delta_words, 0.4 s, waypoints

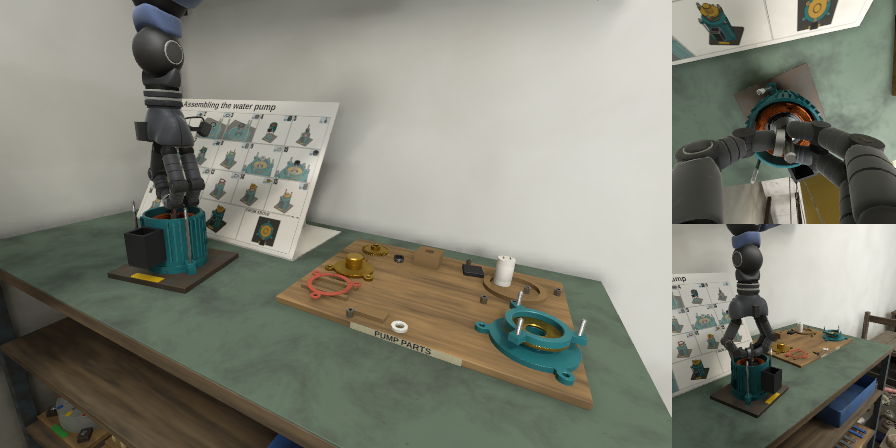R -301 175 622, 0 100 0, 74 0 -67, 10, tips 0 -20 159, 15 12 159, -15 14 159. Base. Camera 303, 1 30 95, 100 -4 0

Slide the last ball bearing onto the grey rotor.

R up 5 close 10t500503498i500500500m500498499 B500500500
